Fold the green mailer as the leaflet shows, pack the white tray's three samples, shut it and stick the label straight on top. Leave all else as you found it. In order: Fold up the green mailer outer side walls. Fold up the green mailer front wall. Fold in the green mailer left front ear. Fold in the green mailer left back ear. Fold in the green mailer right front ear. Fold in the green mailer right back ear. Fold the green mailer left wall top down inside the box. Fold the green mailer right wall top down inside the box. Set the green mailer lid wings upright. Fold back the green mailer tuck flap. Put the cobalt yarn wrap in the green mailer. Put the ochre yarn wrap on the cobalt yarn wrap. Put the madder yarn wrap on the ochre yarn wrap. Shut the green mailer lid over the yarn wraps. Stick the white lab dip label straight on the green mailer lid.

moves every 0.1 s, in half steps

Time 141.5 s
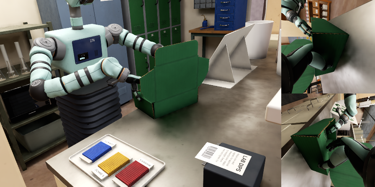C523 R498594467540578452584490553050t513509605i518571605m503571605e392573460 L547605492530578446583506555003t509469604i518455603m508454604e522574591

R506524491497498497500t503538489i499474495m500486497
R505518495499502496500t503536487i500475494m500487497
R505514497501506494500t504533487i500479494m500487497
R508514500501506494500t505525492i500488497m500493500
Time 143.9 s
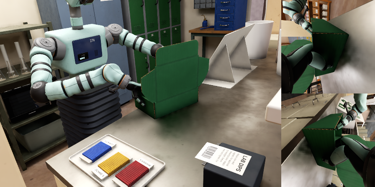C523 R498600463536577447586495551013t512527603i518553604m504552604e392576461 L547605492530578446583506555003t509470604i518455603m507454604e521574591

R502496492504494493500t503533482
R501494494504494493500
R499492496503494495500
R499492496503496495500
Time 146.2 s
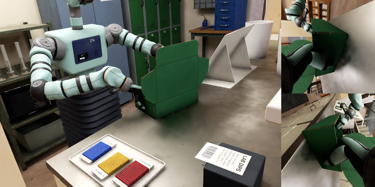C523 R498603463533585459585492552018t511524604i517556605m504554605e393573460 L547605492531578446583505555003t509470604i518455603m507454604e522574591

R500500500496500507500t506537480
R500500500496500509500t506537480i500476489m500487494
R500498500496502507500m501488495
Ri501481492
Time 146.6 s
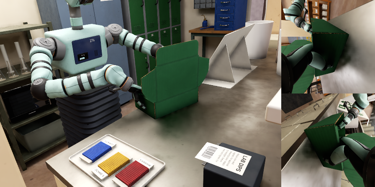C523 R497604462528586457586498551003t511531602i515546602m503547602e395572460 L547605492531578446583505555003t509470604i518455603m507454604e522574591

R503496503500500498500t506533481m501492497
R502496502503500497500t505533481i502484493
R502496500503502497500i502484492
R502498500
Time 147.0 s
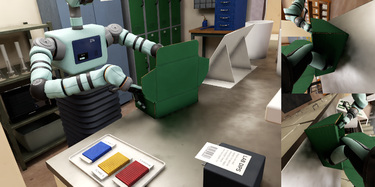C523 R497603462529586457586496551003t511532602i516547603m504548603e394572460 L547605492531578446583506555003t509470604i518455603m507454604e522574591

hold
hold
hold
R503504503500498498500t503527485i498487494m500492497
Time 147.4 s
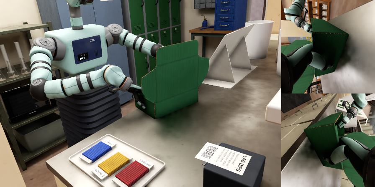C523 R497603462529585457586495550003t511532602i518547603m504548603e394572460 L547605492531578446583506555003t509470604i518455603m507454604e522574591

R504510501498498498500t502524488i499489495m500494497
R502514498498498498500t501522490i499491496m500495498
R505520497498498498500t501519491
R505524497498498498500t501518492i500493497
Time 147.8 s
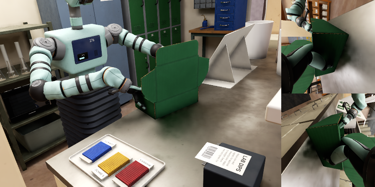C523 R497604462533584456585494552004t509532602i517547603m504548603e393574460 L547605492531578446583505555003t509470604i518455603m507454604e521574590

R505528495498498500500t505517493i500492497m500496499
Ri500492497m500497499
Rt506516494i500493497
hold
Rt506515494
Rt506517493i500492497m500496499 Lt509464478i498518490m497510494
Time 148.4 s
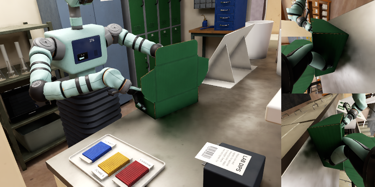C523 R497605462533584456585494552004t509532602i517548603m503549603e392574460 L547605492531578446583505555003t509470604i518455603m507454604e521574590

R505512497t506519493i499491497 L500508502t509466481i499516491m497509495
R502504498t506519492 L498502502t508468483i499515492
R502494500 L498496502t508470485i499514493m498508496
R500488498500498500500 L494492501498500500500t507471486
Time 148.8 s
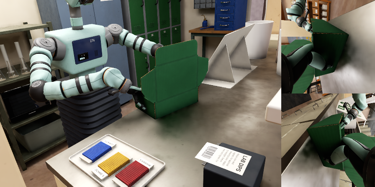C523 R497605462532584456585494552004t510532602i516548603m503549604e392574460 L547604492530579446583505555003t509470604i516455603m505454604e522574591

R496488479500488498500 L479490493498490500500t507472486i501513493
R493490457498478498500t505521491i500488495m501493497e492486492 L462492486498480500500t507472487i501513494
R489494446500474500500e499490496 L453494481498474500500t507473487m500507496
R492496445500474498500 L453498479496474501500i502512494
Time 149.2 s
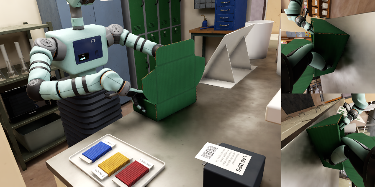C523 R496604453538584461577494563004t510531602i516548603m504549604e390571458 L542604490538579451575505566004t508470604i515454603m504453604e522575594

R497508450500478498500 L461508481496480501500t506474488
R499520459500484500500 L469518485498486502500
R499516475500492500500 L479516491
Lt508473488i499511495m500507497
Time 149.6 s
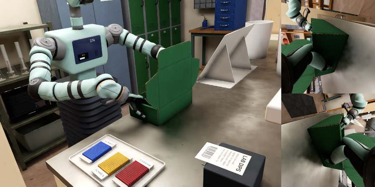C523 R496605445543583466569493572004t509532602i516548603m504549604e392571459 L536605487543578455566506575004t508471604i518455603m504454604e521576594

hold
hold
R501508496t505519493i501489496 L497512497t504486496i500505498m501503499
R500504498t504514495i501492497m500495498 L496510499t500499500i501500500m501500500
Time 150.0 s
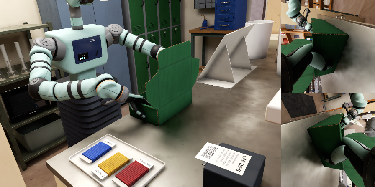C523 R496605445543584466569494572004t509532603i517548604m504549604e392571459 L536605487543579456566506575005t507472604i517455603m503454604e521576593

R500500500t501505499i500497499m500498500 L496508499t500501500i500499500m500499500
R497494503t500500499i499500500m500499500 L498504502t501499500i500500499
R492478510t500499500i499501500m500501500 L499500504t501499500i500499500
R484460517t500501499i499499499m500499499 L497496505t501498499m500499500
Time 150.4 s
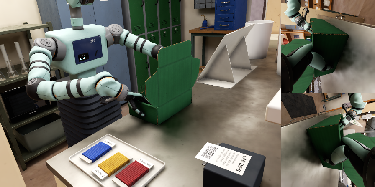C523 R495602446543584466569494572008t509529603i516550604m504550605e391570458 L536605487542579455567506574008t507474605i518454603m503453604e522576594

R477452520t500501499i500500499m500500499 L492486510t501505499i500493501m500493500
R477452522500496500500t500499500i500502500m500503500 L487474513t503503499i500494501m500495500
R475450521502484500500t501490501i500511501m500510500 L484468515t503507500i500488501m500491500
R473450519505474503500t502492501i501509501m500507500 L484470515t503503501i500492501m500496501
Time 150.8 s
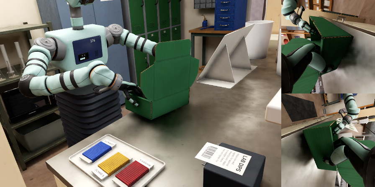C523 R489591451545584470563494577018t510525603i516555604m504556604e386565455 L533600490543578455567506574021t510478604i518444605m503445604e523575597

R471456522507468506500t502489501i501512501m500509501 L486470515t503504501i500492501m500494501
R469464530507466506500t502496501i501504501m499503501 L487470513i500497501
R468472536507468506500t502492501i501507501m499507501 L488464518503510503500t501504500i500497500m500494500
R467476540507468508500t501497500i501503500m499503500 L487458522505522505500t501502500i499500500m500498500
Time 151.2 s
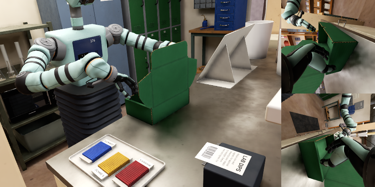C523 R483585458547587485544492590034t512517604i517564606m503563605e384561454 L531593493540579454571506570030t512482605i518439605m503439605e525571600

R466480544507466508500t501492500i500507500m500507500 L486460528507526506500t500505500i500496500m500495500
R465484546507466506500t500498500i500502500m500501500 L484468533507526508500t500502500i500498500m500498500
R465486546507468506500t500493500i500506500m500506500 L486474538505526507500t500506500i500494500m500494500
R465486546507468506500t500497500i500502500m500502500 L487478540507526508500t500502500i500499500m500499500
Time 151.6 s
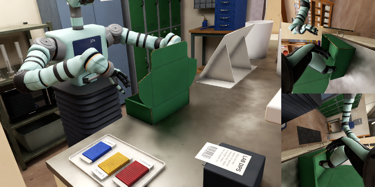C523 R475581468545589500521490597045t512511604i518570605m503568605e384560454 L527587501527583451583507556038t512486605i518435605m503435605e527567603

R465486548507466506500t500492500i500507500m500508500 L487482542507528506500t500507500i500494500m500494500
R466486544507468506500t500489500i500511500m500511500 L486484544507528506500t500502500i500499500m500499500
R480490526505480505500t500489500m500511500 L486486546507526508500t500507500i500493500m500493500
R494496511i500505500 L486488546507526508500t501502500i500498500m500498500
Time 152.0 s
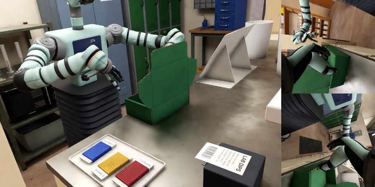C523 R470579476541591511503486599067t512500604i518580606m503579605e384558453 L524584510513586451592508539048t512491605i518430606m503430605e529564607

L488488546507526508500t501507500i500493500m500493500
R498498502 L486488546507526508500t500502500i500498500m500498500
L486490546507526506500t500507500i500494500m500493500
L486490546507526506500t500503500i500498500m500497500
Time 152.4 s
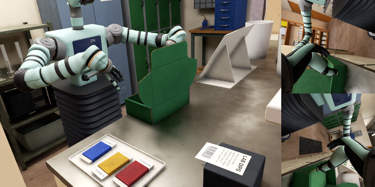C523 R470580476540591512503486599070t512498604i518580606m503580605e384558453 L521582520500589454597511521058t513496605i518425606m503425605e529562611

L486488546507526508500t500507500i500494500m500493500
L487490542507526508500
L492494527505516503500
hold
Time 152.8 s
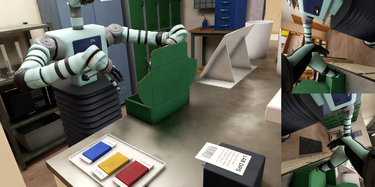C523 R470580476540591512503486599070t512498604i518580606m503580605e384558453 L519581528491590458599513507069t513502605i518421606m503420605e530559614

hold
hold
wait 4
R498492502 L495492503
R498480502e503488505 L495480503e495488495
